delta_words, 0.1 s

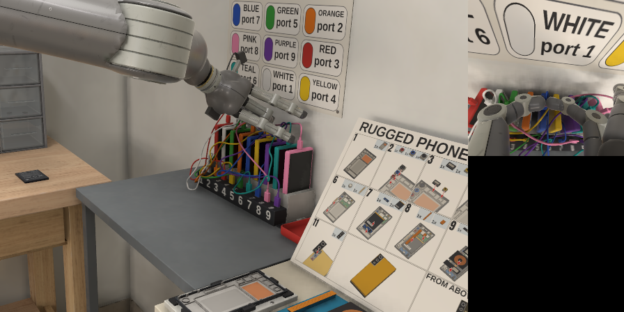R 81 279 1228, 70 57 44, 58 -9 -81, 0, tips 0 -13 157, 30 122 159, 0 10 158, -30 122 160. Base. Camera 473, 1 29 96, 100 -4 0

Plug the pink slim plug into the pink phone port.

R left 1 down 6 tipaway 0 open 4t500498501i500503498m500503502r500503498 B500500500
